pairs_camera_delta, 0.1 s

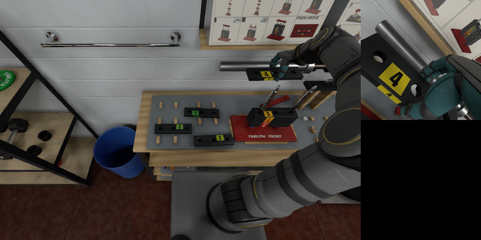R 361 -179 618, 0 53 84, 0 -84 53, 49, tips 13 9 105, 18 69 105, 4 71 105. Base. Head 0 57. Camera 787, 0 -54 -84

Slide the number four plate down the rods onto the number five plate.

position x=+57 y=+1 z=-38 grip=-15 thumb thumb_x=+3 thumb_y=+42 thumb_z=-14 index index_x=-1 index_y=-28 index_z=-7 middle middle_x=+0 middle_y=-17 middle_z=-4
